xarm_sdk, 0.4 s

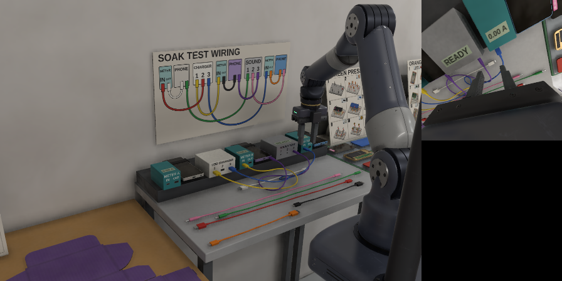R 520 -187 108, 0 0 -100, -21 -98 0, 38. Base. Camera -379 798 591, 78 -51 -35, -54 -84 1
arm.set_servo_cartesian([520.0, -187.3, 108.4, 180.0, -0.3, -12.0])
arm.set_gripper_position(296)
base.move(0.0, 0.0, 0.0)

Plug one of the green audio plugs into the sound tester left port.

arm.set_servo_cartesian([467.3, -240.9, 111.2, 180.0, -0.3, -44.4])
arm.set_gripper_position(307)
base.move(0.2, 0.0, 0.0)
